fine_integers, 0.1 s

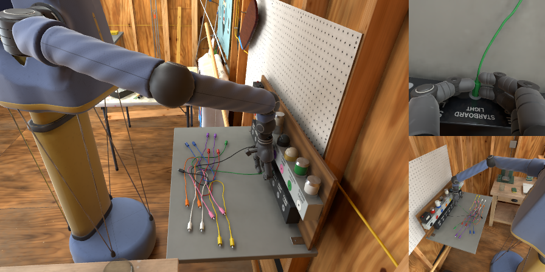R 906 -24 48, 9 5 -99, -39 92 1, 5, tips 0 -15 158, 15 11 159, -15 14 160. Base. Camera 874 -969 837, -21 81 -54, 97 26 1
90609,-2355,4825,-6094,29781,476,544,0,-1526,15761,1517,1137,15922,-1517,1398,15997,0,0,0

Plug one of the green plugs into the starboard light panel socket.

90812,-2297,4801,-6118,29879,457,1845,0,-2226,15861,1517,2037,16022,-1517,2099,15997,16,6,3
